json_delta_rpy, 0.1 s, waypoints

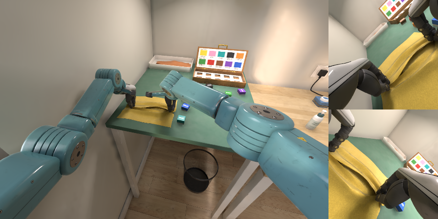R 712 -29 16, 2 0 -100, 99 -14 2, 0, tips 16 34 123, 21 46 124, 3 44 124. L 739 157 16, 0 0 -100, -98 21 0, 0, tips 14 -38 124, 22 -49 125, 5 -57 123. Base. Head 0 40. Camera 172 0 461, 76 0 -64, 0 -100 0

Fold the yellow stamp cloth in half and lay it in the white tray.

{"right": {"position": {"x": -1.0, "y": -0.6, "z": -3.7}, "rotation": {"roll": -0.1, "pitch": 0.3, "yaw": 0.0}, "thumb": {"thumb_x": 2.9, "thumb_y": 29.4, "thumb_z": -12.7}, "index": {"index_x": -3.3, "index_y": -19.6, "index_z": -10.0}, "middle": {"middle_x": 2.5, "middle_y": -7.3, "middle_z": -4.4}}, "left": {"position": {"x": 0.7, "y": 1.0, "z": -1.2}, "rotation": {"roll": 0.1, "pitch": -0.2, "yaw": -0.4}, "thumb": {"thumb_x": 4.8, "thumb_y": -31.1, "thumb_z": -14.9}, "index": {"index_x": -3.7, "index_y": 23.0, "index_z": -12.0}, "middle": {"middle_x": 0.0, "middle_y": 5.4, "middle_z": -2.0}}, "base": {"forward": -0.3, "left": -0.2, "turn_left": 0.1}, "head": {"pan": 1.1, "tilt": 0.1}}
